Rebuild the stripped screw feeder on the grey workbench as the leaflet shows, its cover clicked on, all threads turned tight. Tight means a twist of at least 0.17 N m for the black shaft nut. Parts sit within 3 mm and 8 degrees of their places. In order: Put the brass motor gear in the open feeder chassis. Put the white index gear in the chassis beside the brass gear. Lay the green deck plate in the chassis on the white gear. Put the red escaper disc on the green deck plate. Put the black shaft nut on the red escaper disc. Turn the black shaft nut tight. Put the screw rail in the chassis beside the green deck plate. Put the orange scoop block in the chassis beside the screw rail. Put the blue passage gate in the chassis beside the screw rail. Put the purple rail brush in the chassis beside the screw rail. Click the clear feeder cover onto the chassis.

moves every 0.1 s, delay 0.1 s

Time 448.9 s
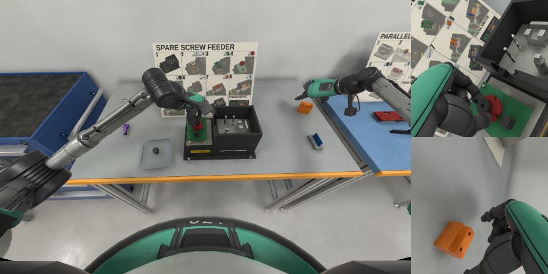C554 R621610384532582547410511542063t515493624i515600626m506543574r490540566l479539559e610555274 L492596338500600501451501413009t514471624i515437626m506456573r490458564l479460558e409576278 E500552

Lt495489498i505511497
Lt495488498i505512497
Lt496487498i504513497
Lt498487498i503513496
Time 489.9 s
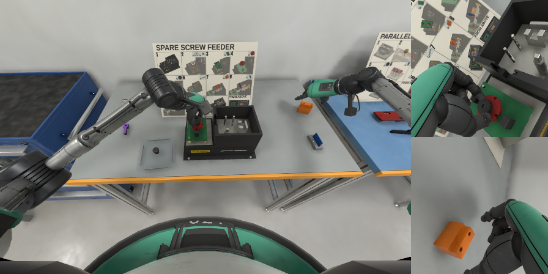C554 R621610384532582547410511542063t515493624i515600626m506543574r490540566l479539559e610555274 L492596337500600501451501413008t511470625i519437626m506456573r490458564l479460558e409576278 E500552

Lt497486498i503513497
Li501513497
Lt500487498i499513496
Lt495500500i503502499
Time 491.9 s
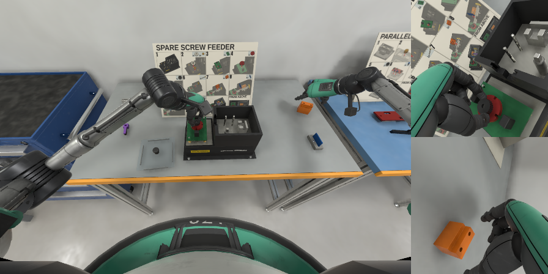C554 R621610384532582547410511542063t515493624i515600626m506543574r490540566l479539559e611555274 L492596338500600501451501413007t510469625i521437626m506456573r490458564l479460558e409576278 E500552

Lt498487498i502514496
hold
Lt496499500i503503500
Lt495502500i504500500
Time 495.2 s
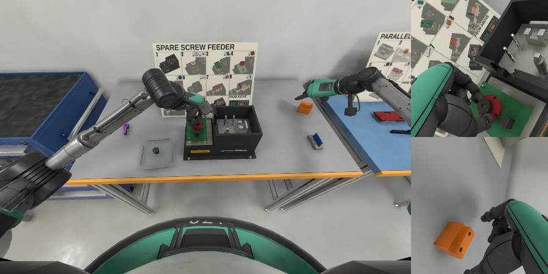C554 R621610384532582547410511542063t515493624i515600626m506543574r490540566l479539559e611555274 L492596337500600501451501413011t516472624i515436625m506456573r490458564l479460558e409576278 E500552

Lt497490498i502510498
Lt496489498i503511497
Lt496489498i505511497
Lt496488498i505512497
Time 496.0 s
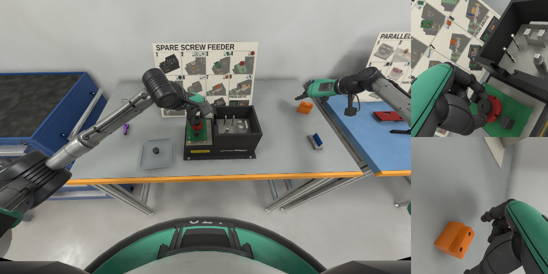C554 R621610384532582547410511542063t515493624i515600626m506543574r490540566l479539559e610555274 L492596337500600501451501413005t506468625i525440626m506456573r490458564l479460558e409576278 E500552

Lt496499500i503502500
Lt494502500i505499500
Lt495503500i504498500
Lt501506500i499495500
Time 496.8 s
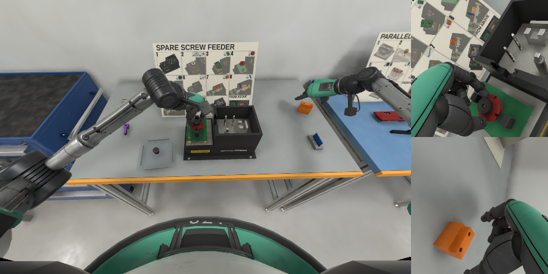C554 R621610384532582547410511542063t515493624i515600626m506543574r490540566l479539559e611555274 L492596338500600501451501413013t507473625i522433626m506456573r490458564l479460558e409576278 E500552

Lt504492498i498509498
Lt501487498i501513498
Lt498489498i502512498
hold
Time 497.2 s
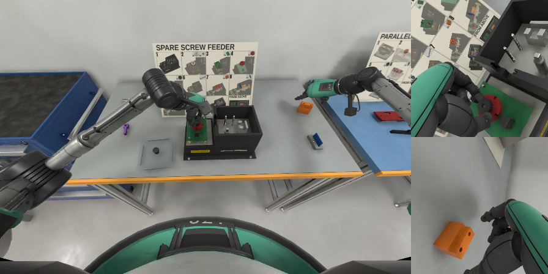C554 R621610384532582547410511542063t515493624i515600626m506543574r490540566l479539559e611555274 L492596337500600501451501413009t516471624i515437625m506456573r490458564l479460558e409576278 E500552

Lt497490498i503510497
Lt497490498i504510497
Lt496489498i505511497
Lt496488498i505512497
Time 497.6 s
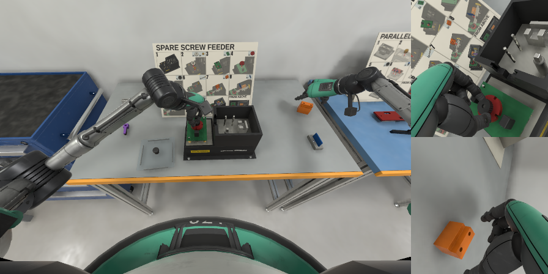C554 R621610384532582547410511542063t515493624i515600626m506543574r490540566l479539559e611555274 L492596338500600501451501413009t513470625i518437626m506456573r490458564l479460558e409576278 E500552

Lt496487498
Lt498487498i502513496
Lt499487498i500513496
Lt495498500i503503500
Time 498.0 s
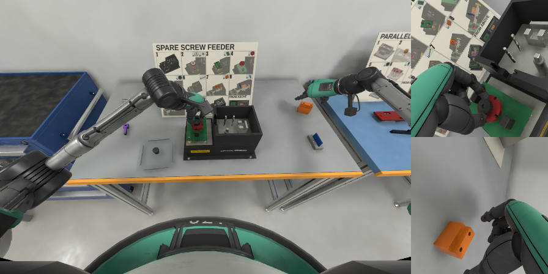C554 R621610384532582547410511542063t515493624i515600626m506543574r490540566l479539559e610555274 L492596338500600501451501413003t505466625i526440626m506456573r490458564l479460558e409576278 E500552

Lt494501500i504500500
Lt494503500i504499500
Lt498505500i501497500
Lt506507500i495493500
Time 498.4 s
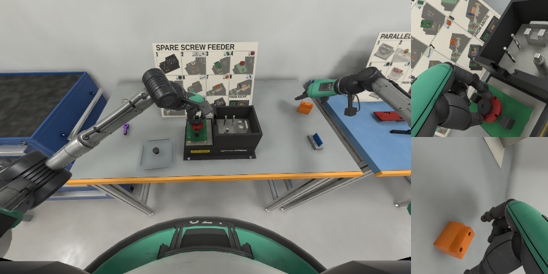C554 R621610384532582547410511542063t515493624i515600626m506543574r490540566l479539559e611555274 L492596337500600501451501413003t499467625i531441626m506456573r490458564l479460558e409576278 E500552

Lt513508500i487492500
Lt516507500i485494500
Lt512502499i490499499
Lt506495499i496506499
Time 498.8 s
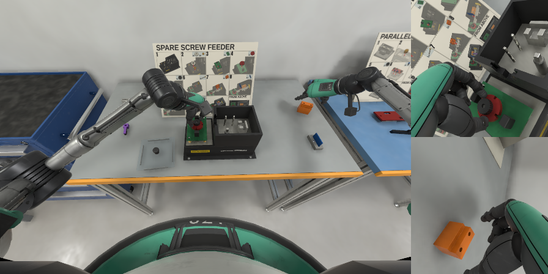C554 R621610384532582547410511542063t515493624i515600626m506543574r490540566l479539559e611555274 L492596337500600501451501413015t510475625i519433626m506456573r490458564l479460558e409576278 E500552

Lt502489498i500511498
Lt500487498i501512498
Lt498490498i502511498
Lt497491498
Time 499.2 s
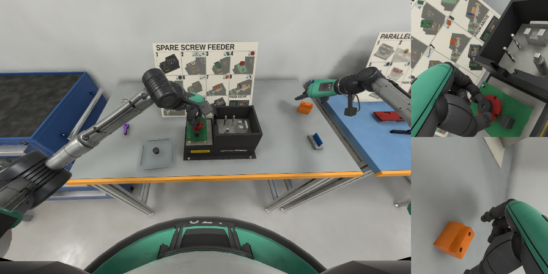C554 R621610384532582547410511542063t515493624i515600626m506543574r490540566l479539559e611555274 L492596338500600501451501413009t516471624i515437626m506456573r490458564l479460558e409576278 E500552

Lt496490498i503510497
Lt495489498i504511497
Lt495488498i505511497
Lt495487498i505512497
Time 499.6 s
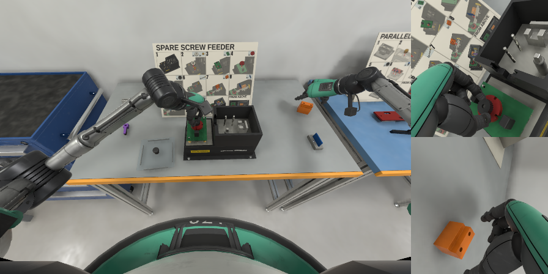C554 R621610384532582547410511542063t515493624i515600626m506543574r490540566l479539559e611555274 L492596338500600501451501413008t511470625i520437626m506456573r490458564l479460558e409576278 E500552

Lt496486498i504513497
Lt497486498i502513497
Li500513496
Lt493499499i503502499
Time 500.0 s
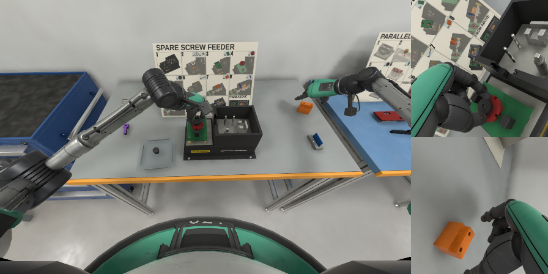C554 R621610384532582547410511542063t515493624i515600626m506543574r490540566l479539559e611555274 L492596338500600501452501413003t506466625i527441626m506456573r490458564l479460558e409576278 E500552

Lt492501499i504499499
Lt494503500i502497500
Lt502506500i497494500
Lt511508500i490492500
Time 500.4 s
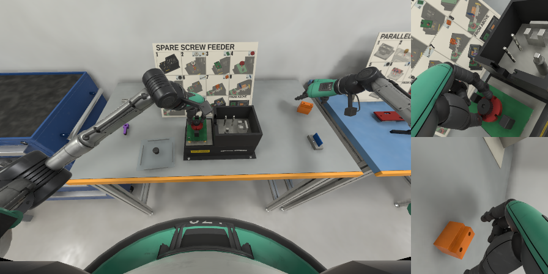C554 R621610384532582547410511542063t515493624i515600626m506543574r490540566l479539559e611555274 L492596337500600501451501413005t498468625i531439626m506456573r490458564l479460558e409576278 E500552

Lt516508500i485493500
Lt514504499i488497500
Lt508498499i494503500
Lt503491498i499510498
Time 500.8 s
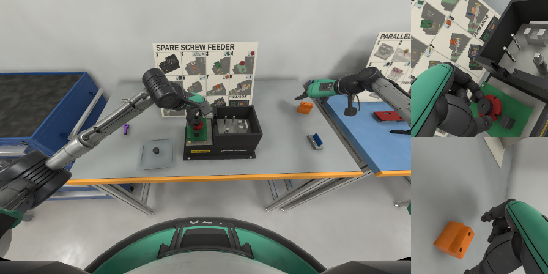C554 R621610384532582547410511542063t515493624i515600626m506543574r490540566l479539559e611555274 L492596337500600501451501413016t515475625i516432626m506456573r490458564l479460558e409576278 E500552

Lt501488498i501513498
Lt498489498i501511498
Lt497490498i502510498
Lt496490498i503510497
Lt496489498i504511497
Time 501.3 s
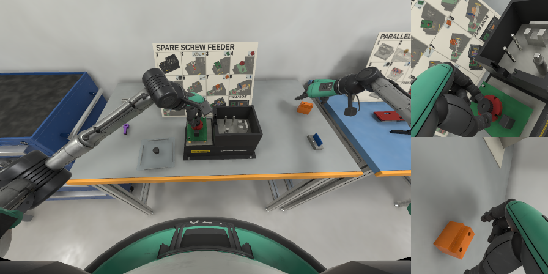C554 R621610384532582547410511542063t515493624i515600626m506543574r490540566l479539559e611555274 L492596337500600501451501413009t515471624i515437626m506456573r490458564l479460558e409576278 E500552

Lt495488498i505511497
Lt494487498i505512497
Lt494486498i504513497
Lt498487498i503514496
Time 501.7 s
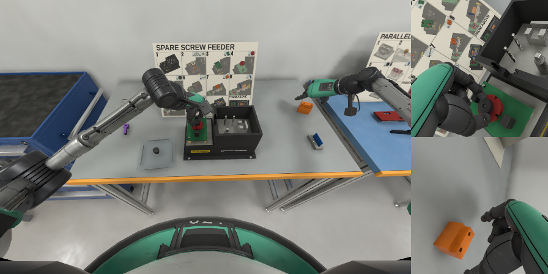C554 R621610384532582547410511542063t515493624i515600626m506543574r490540566l479539559e611555274 L492596338500600501452501412007t509469625i521437626m506456573r490458564l479460558e409576278 E500552

Lt500489498
Lt501493499i500510497
Lt498499500i501505498
Lt494504500i503501499
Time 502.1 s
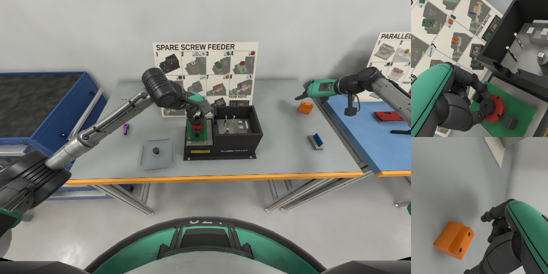C554 R621610383532582547410511542063t515493624i515600626m506543574r490540566l479539559e611555273 L492596338500600501452501412000t504463624i528440626m506456573r490458564l479460558e409576278 E500552

Lt495505500i503498500
Lt500507500i499495500
Lt508509500i493492500
Lt513509500i487492500
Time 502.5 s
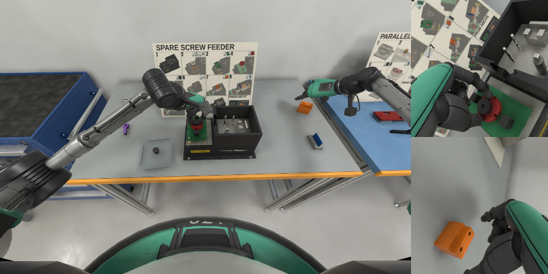C554 R621610384532582547410511542063t515493624i515600626m506543574r490540566l479539559e611555274 L492596337500600501451501413005t498468624i531439625m506456573r490458564l479460558e409576278 E500552

Lt513506500i487495500
Lt499499500i500501500
Lt504500500i497499500m500500502r500501501l500501501
Li497499500
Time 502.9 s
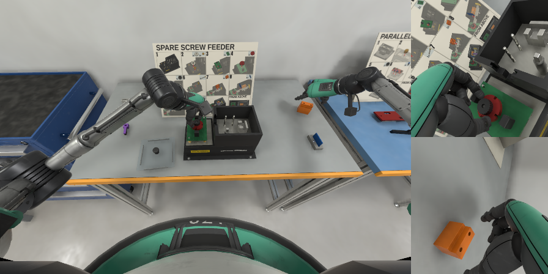C554 R621610384532582547410511542063t515493624i515600626m506543574r490540566l479539559e611555274 L492596337500600501451501413016t511475624i518432625m506456573r490458564l479460558e409576278 E500552

Lt506494500i495500500r500501501
L501500500i498504500
L502500500t501495500i499505500
Lt501501500i500505500
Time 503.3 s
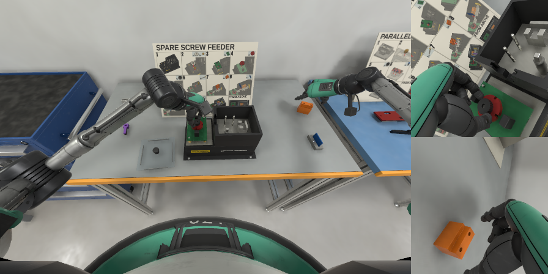C554 R621610384532582547410511542063t515493624i515600626m506543574r490540566l479539559e611555274 L492596337500600501451501413012t514471625i516433626m506456574r490459566l478461559e409576278 E500552

Li500506500
L501500500t501498500i500502500
L501500499500501501500t501485496i501511496m500500498r500500499l501500499
L500499499500508501500t503473491i504521491m500500497r500500497l501500497
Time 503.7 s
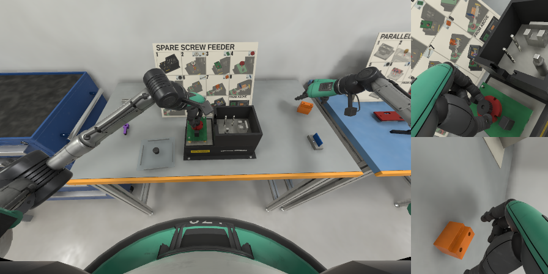C554 R621610384532582547410511542063t515493624i515600626m506543574r490540566l479539559e611555274 L493596338500600501451501413011t515473625i515437626m506456574r490460566l478461559e409576278 E500552

L500499499500515500500t504466486i506529486
L500499500500518499500t504468487m500500497r500500497
L501499500500519499500m500500497r500500497l501500498
L501499500500520500500t501469487m500500497l501499498
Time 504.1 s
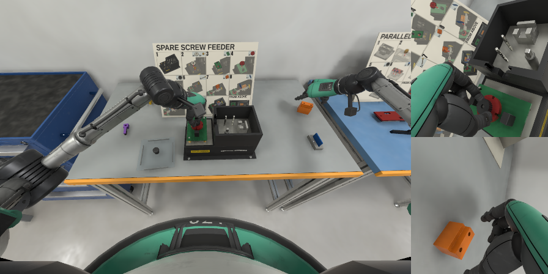C554 R621610384532582547410511542063t515493624i515600626m506543574r490540566l479539559e611555274 L493596337500600501437501422008t517470624i515438625m506456571r490460563l479461556e407574278 E500552

L501499499500520500500m500500497r500500497l500499498
L502499499500519500500t498469487m500500497l500500498
L502499499500519500500m500500497r500499497l500500498
L501499499500520500500
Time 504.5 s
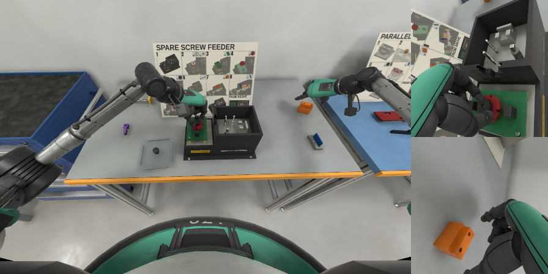C554 R621610384532582547410511542063t515493624i515600626m506543574r490540566l479539559e611555273 L493596337500600501418501443008t519470624i515438625m506456568r490460559l479460554e406572278 E500552

L501499499499520500500t497469487i506529486m500500497l500499498
L502499499499520500500r499499498
L501499498500519500500
L501499498500515500500t496469487m500499498l500499499
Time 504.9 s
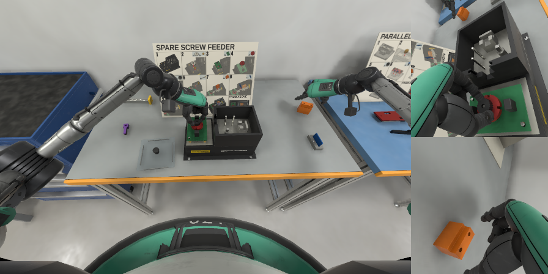C554 R621610384532582547410511542063t515493624i515600626m506543574r490540566l479539559e611555273 L493596337500600501405500467008t519470624i515438625m507456564r490459557l479459552e407570281 E500552

L501499498500510500500
L501499498499507500500
L501499498499507500500t494469487i506530486r500499500
L501499498500507500500
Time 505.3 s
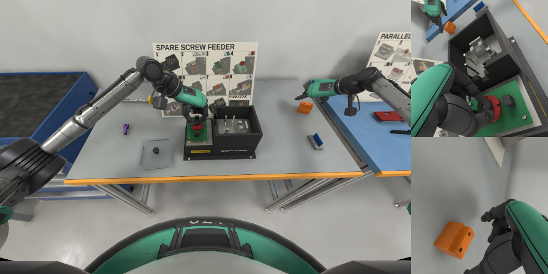C554 R621610383532582547410511542063t515493624i515600626m506543574r490540566l479539559e611555273 L493596337501600501401501483008t520470624i515438625m507455562r490458556l478458551e408570282 E500552

L501499498500507500500
L501499498500507500500t493469487
L501499498500507501500
L501499498500507501500
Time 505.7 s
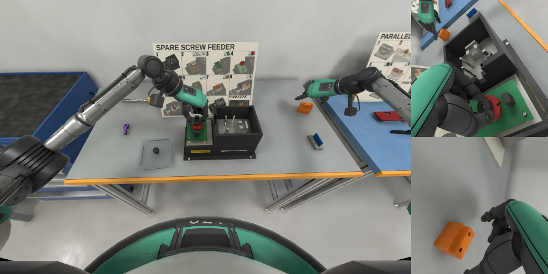C554 R621610383532582547410511542063t515493624i515600626m506543574r490540566l479539559e611555273 L493596337501600501400501492008t520470624i515438625m507455562r490457556l478458551e409569283 E500552

L501499498499507500500t492469487
L500499498499507500500
L500499499500499500500
Lt491469486i506531485
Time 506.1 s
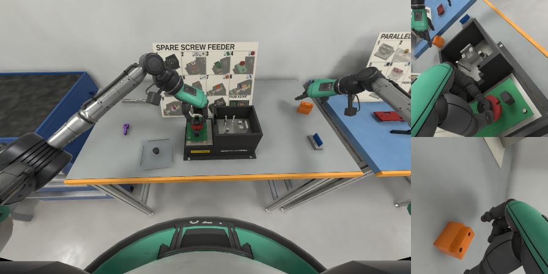C554 R621610383532582547410511542063t515493624i515600626m506543574r490540566l479539559e611555273 L493596337501600500400501501008t519470624i515438625m507455562r490457556l478458551e411569284 E500552

hold
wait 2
Lt495475491i505526489
Lt496490497i502510497
Lt500501500i500499500
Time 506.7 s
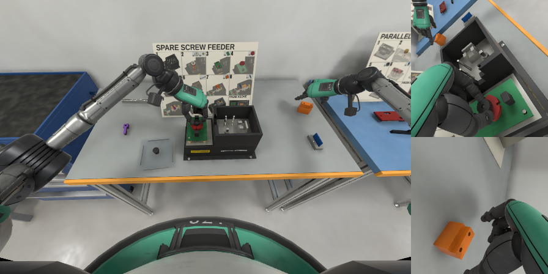C554 R621610384532582547410511542063t515493624i515600626m506543574r490540566l479539559e611555273 L493596337501600500400501497009t519470624i515438625m507455562r490457556l478458551e410569284 E500552

Li500499500
Lt499501500i500498500
Lt499501500i500498500
Lt499505500i500495500m500500501r500500501l500500501
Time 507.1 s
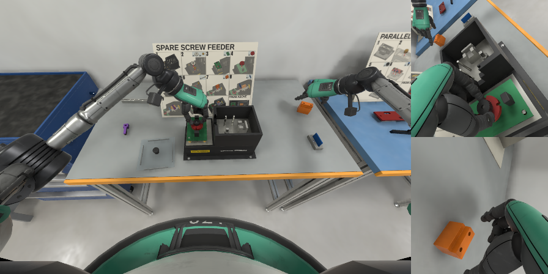C554 R621610384532582547410511542063t515493624i515600626m506543574r490540566l479539559e611555274 L493596337501600501400501498013t519473625i515435626m507455562r490457556l478458551e410569284 E500552

Lt497506500i500495500m500501505r500500503l500501504
Lt497504500m500501506r500501503l501503504
L500500500m500500506r500502507l500501504
Lt498499500m500500506l500500502
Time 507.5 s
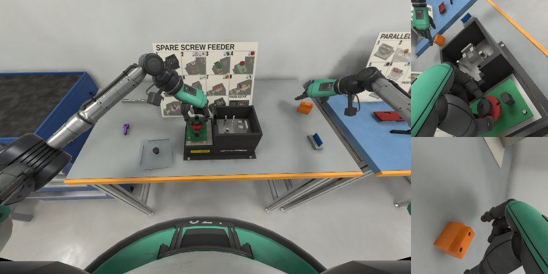C554 R621610384532582547410511542063t515493624i515600626m506543574r490540566l479539559e611555274 L493596337501600500400501498020t516478625i515430626m507456567r490458559l478460554e410569284 E500552

Lm500501505r500500504l500500502
Lr500500502
Lm499500502r500500502l500500502
Ll501500502
Lm500500501
hold
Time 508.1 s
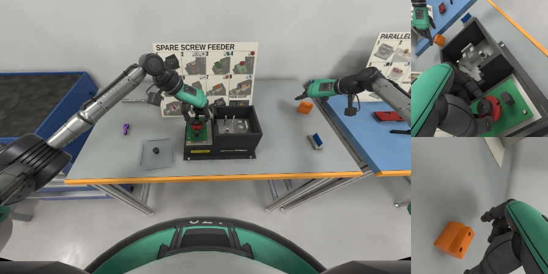C554 R621610384532582547410511542063t515493624i515600626m506543574r490540566l479539559e611555274 L493596337501600500400501498019t515477625i515429626m506456573r490459566l478460558e410569284 E500552

L500499500l500500501
L499495500501500500500
L498491500
L493489502504497498500
L487490504507494497500
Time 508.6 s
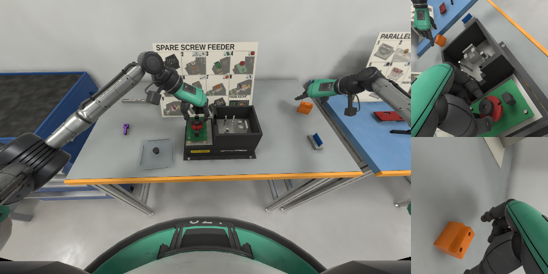C554 R621610384532582547410511542063t515493624i515600626m506543574r490540566l479539559e611555274 L492595337501600501400501498019t515477625i515429626m507457574r490459566l478460559e410569284 E500552

L479494505511491496500
L475498506513490495500
L473501507514489494500
L473501508514488494500
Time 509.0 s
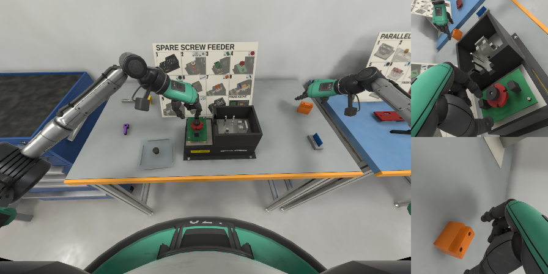C554 R621610384532582547410511542063t515493624i515600626m506543574r490540566l479539559e611555274 L485592340505599516401508487019t515477625i515429626m507457574r490459566l478460559e401569277 E500552

L472502510514487494500
L471503512513487494500
L469504514511486494500
L468504516510485494500
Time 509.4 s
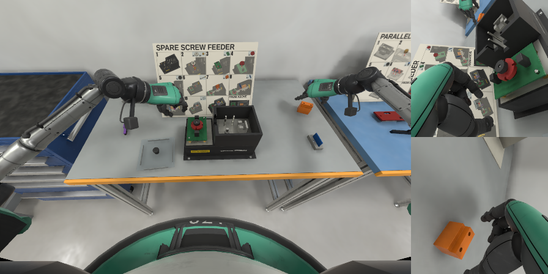C554 R621610384532582547410511542063t515493624i515600626m506543574r490540566l479539559e611555274 L474592345509593536406520472019t515477625i515429626m507457574r490459566l478460559e390569264 E500552

L467504519508484494500
L467505521506483495500
L466506524503482495500
L465507526501481495500
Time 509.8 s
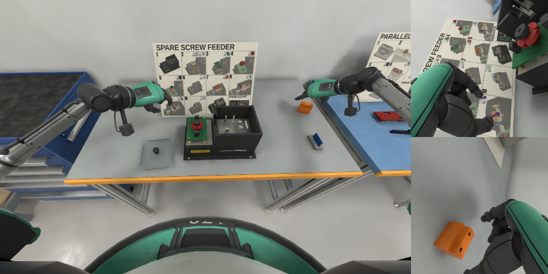C554 R621609384532582547410511542063t515493624i515600626m506543574r490540566l479539559e611555274 L460594354507587548417532454019t515477625i515429626m507457574r490459566l478460559e385568255 E500552

L466508528500481494500
L467509529500481494500
L469510530499482494500
L471510531497482494500
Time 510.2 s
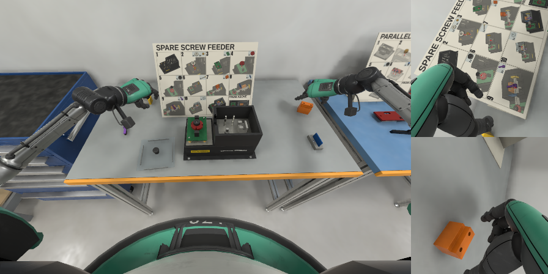C554 R621610384532582547410511542063t515493624i515600626m506543574r490540566l479539559e611555274 L445597365501587550435539434019t515477625i515429626m507457574r490459566l478460559e387571253 E500552

L473509531495483494500
L476509531492484495500
L478509531490484495500
L480509530488485495500
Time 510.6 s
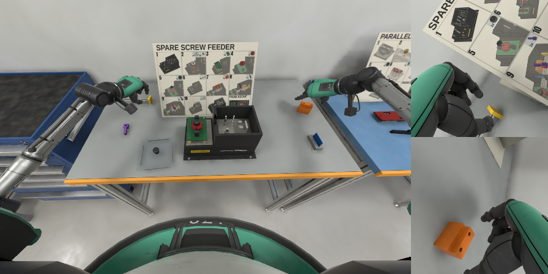C554 R621610384532582547410511542063t515493624i515600626m506543574r490540566l479539559e611555274 L434602378497590543456538418019t515477625i515429626m507457574r490459566l478460559e394576260 E500552

L482509528487486496500
L484508527486487496500
L486508526485488496500
L487508525485489496500
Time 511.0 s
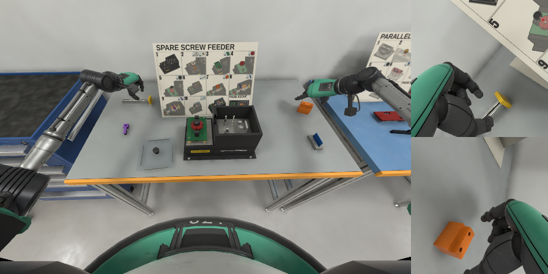C554 R621610384532582547410511542063t515493624i515600626m506543574r490540566l479539559e611555274 L425606389496597525477523406019t515477625i515429626m507457574r490459566l478460559e403575273 E500552

L489509523486490497500
L491510520488491498500
L494509514491493499500
L498508507495496500500
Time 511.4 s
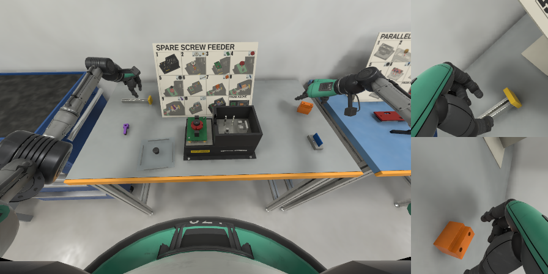C554 R621610384532582547410511542063t515493624i515600626m506543574r490540566l479539559e611555273 L420611398499600505492505400019t515477625i515429626m507457574r490459566l478460559e413567288 E500552

L500505503498499500500
hold
hold
hold
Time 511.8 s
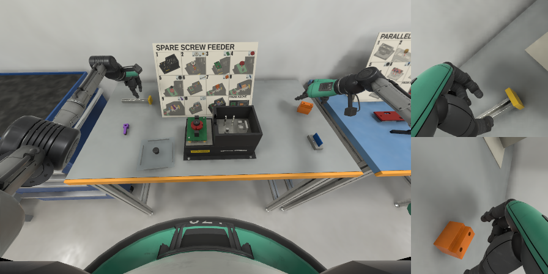C554 R621610384532582547410511542063t515493624i515600626m506543574r490540566l479539559e611555274 L419613400500600500495500400019t515477625i515429626m507457574r490459566l478460559e417563292 E500552

L497504500500499500500t500499500i500501500
L494508500
L495514500
L497517500
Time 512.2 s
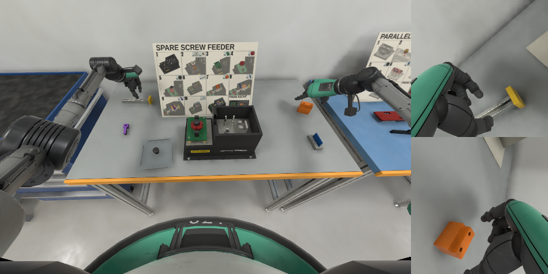C554 R621610384532582547410511542063t515493624i515600626m506543574r490540566l479539559e611555274 L418616400500600500496500400017t515476625i515430626m507457574r490459566l478460559e418563292 E500552

L498520500
L499519500
L500515500
L500509500
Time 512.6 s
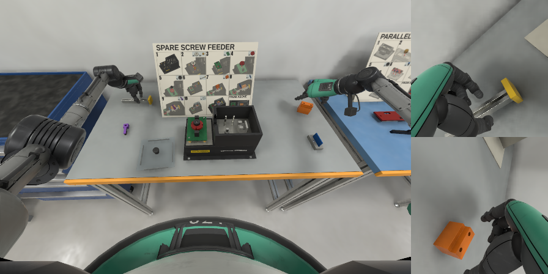C554 R621610384532582547410511542063t515493624i515600626m506543574r490540566l479539559e611555274 L417623400500600500496500400017t515476625i515430626m507457574r490459566l478460559e420563293 E500552

hold
hold
L500500499
hold
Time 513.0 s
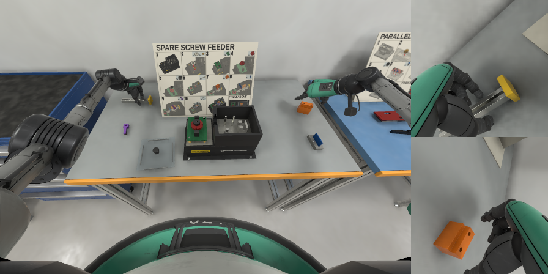C554 R621610384532582547410511542063t515493624i515600626m506543574r490540566l479539559e611555274 L417625400500600500496500400017t515476625i515430626m507457574r490459566l478460559e421564293 E500552

hold
Lt500496500i500503500
Lt500494500i500506500
Lt500494500
Lt500494500i500506500
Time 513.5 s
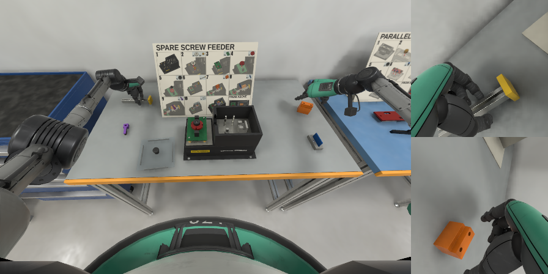C554 R621610384532582547410511542063t515493624i515600626m506543574r490540566l479539559e611555274 L417625400500600500496500400012t515472625i515434626m507457574r490459566l478460559e421564293 E500552

Lt500494500i500506500
Lt500494500i501506500
Lt500494500
Lt500496499i501504499
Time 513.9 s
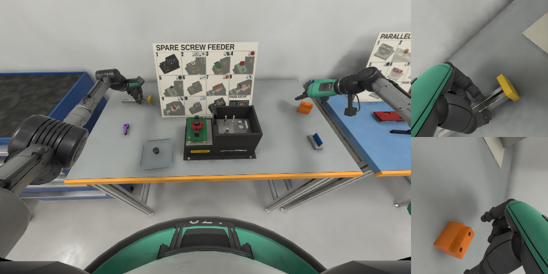C554 R621610384532582547410511542063t515493624i515600626m506543574r490540566l479539559e611555274 L417625400500600500496500400004t515467625i516439626m507457574r490459566l478460559e421564293 E500552

Lt501492497i501508497m500500499r500500499l501500499
Lt501488495i502513495m500500497r500500497l501500497
Lt501487496
L501495500t501487496m500500497r500500497
L501489499m500500497r500500497l500500498
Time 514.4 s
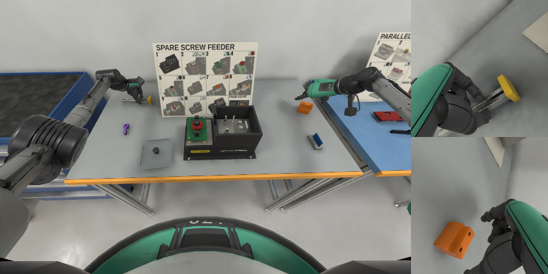C554 R621610384532582547410511542063t515493624i515600626m506543574r490540566l479539559e611555274 L417625400500600500496500400003t515466625i516441625m507457572r490460564l479460557e421564293 E500552

L502479494m500500497l500500498
L504470486500499500500m500500497r500500497l500499498
L509462477
L512457469m500500497r500499497l500499498
